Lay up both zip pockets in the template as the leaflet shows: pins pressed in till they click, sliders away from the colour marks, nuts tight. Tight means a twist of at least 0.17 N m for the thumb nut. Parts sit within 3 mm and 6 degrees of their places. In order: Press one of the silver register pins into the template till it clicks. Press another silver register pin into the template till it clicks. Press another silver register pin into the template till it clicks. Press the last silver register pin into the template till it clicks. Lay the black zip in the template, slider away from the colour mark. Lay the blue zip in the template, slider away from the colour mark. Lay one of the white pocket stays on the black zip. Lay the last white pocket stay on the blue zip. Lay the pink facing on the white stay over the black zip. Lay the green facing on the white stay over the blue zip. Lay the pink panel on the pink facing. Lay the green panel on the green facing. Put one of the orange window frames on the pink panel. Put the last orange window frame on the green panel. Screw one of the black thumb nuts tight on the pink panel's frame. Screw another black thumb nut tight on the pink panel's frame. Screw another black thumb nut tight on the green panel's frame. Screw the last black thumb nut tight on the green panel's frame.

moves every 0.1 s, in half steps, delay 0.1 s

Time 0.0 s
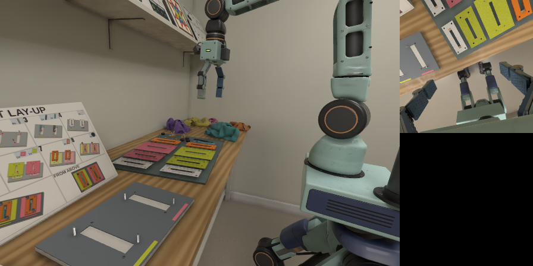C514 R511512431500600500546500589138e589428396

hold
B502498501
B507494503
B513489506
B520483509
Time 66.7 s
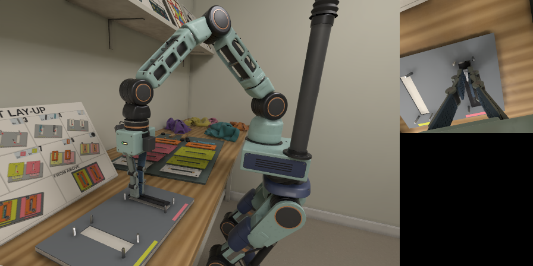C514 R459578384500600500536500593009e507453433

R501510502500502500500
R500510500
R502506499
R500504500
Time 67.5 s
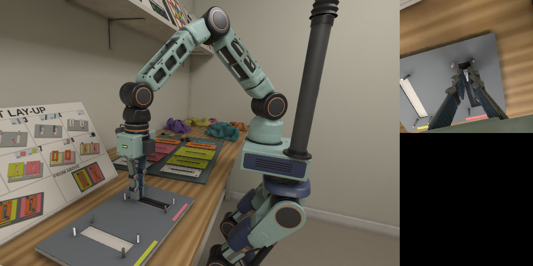C514 R459580384500600500537500593009e506454432

R500504500
hold
hold
R500500500500500500513
hold
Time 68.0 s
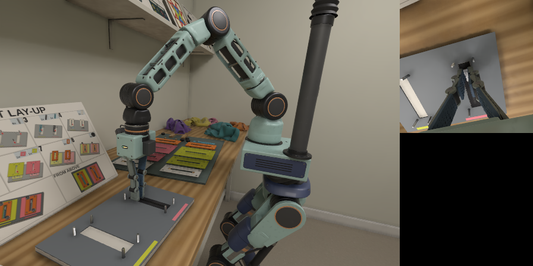C514 R459580384500600500537500593009e506454432

hold
R501500502
R501498502
R500488500
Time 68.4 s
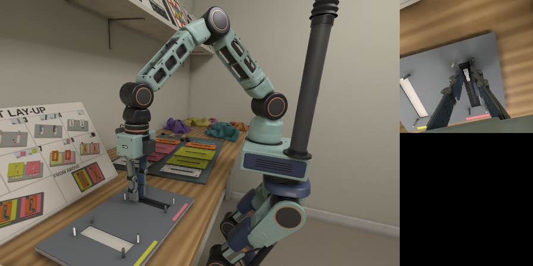C514 R459580384500600500537500593022e506454432

R501472502
R503448514
R508434529500498500500
R516446560500496500500
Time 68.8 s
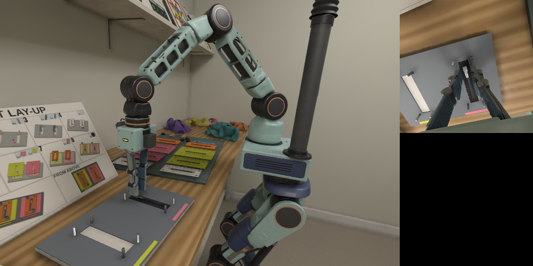C514 R460574385500600500537500593022e510451434

R523472587
R525490599
R527496600502498499500
R527500600502496499500
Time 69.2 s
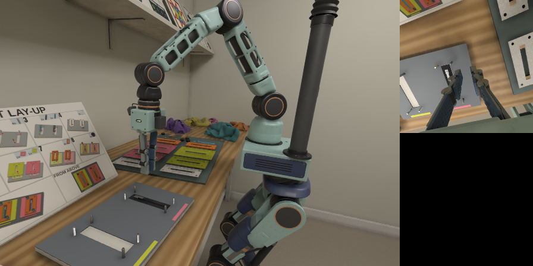C514 R464566402499600499535501594022e519442444

R529500604
R528500602499498498500
R526500601502496499500
R526500603
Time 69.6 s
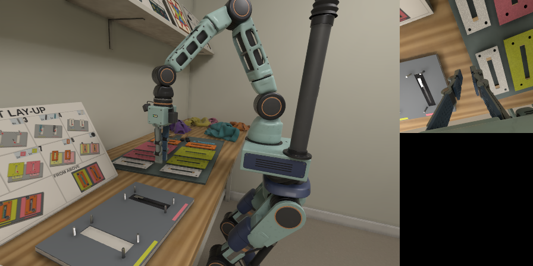C514 R471566425499600499533501594022e528436453

R528500602502498499500
R528500602
R528500602502498499500
R528500602
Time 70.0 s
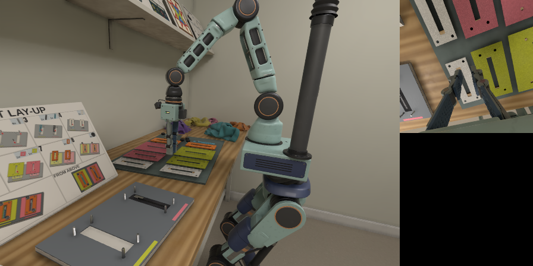C514 R477566447499600499531501595022e537433459

R529500604502498499500
R528500602501496497500
R526500601
R529500604502498499500
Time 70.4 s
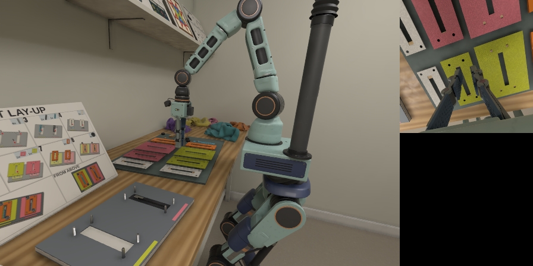C514 R483566470500600499529501596022e542432464

R531500604e517502532
R527500600502498499500
R526500603502496499500
R528500602
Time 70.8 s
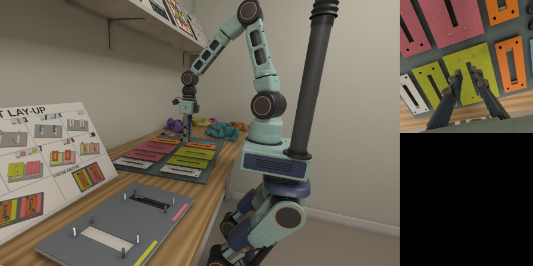C514 R489566492500600499528501596022e545432472

R528500602
R530500602502498499500
R530502602
R528504602502498499500
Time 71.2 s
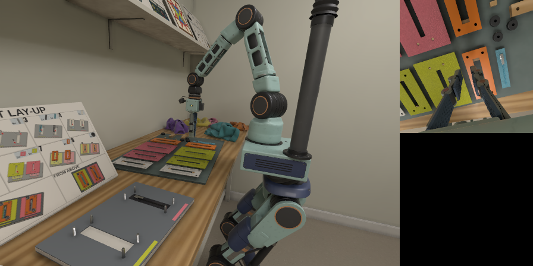C514 R495566515500600499526501597022e547434480

R526510595
R518528566503498501500
R510542535503498501500
R504530513502498499500
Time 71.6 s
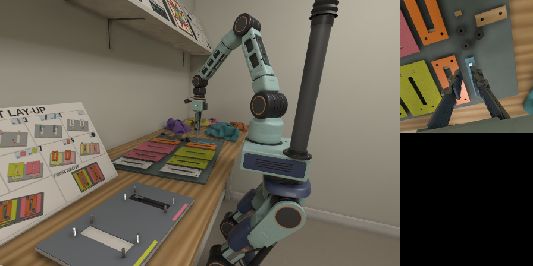C514 R501569534500600499524501597022e546439491

hold
hold
hold
R501514502
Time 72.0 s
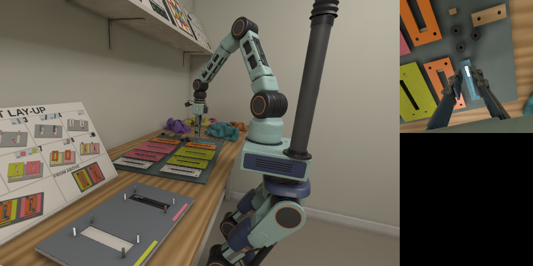C514 R501572536500600500524500597022e545441493

R503526501
R503530501
R500524500
R500516500
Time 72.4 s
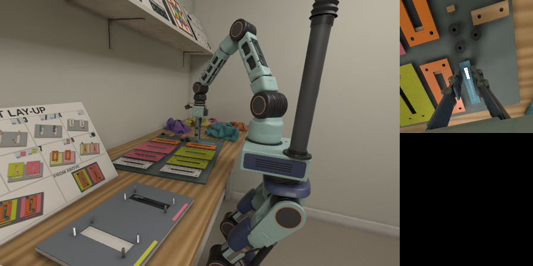C514 R502577536500600500524500597022e544442495

R500508500
hold
hold
R500500500500500500490
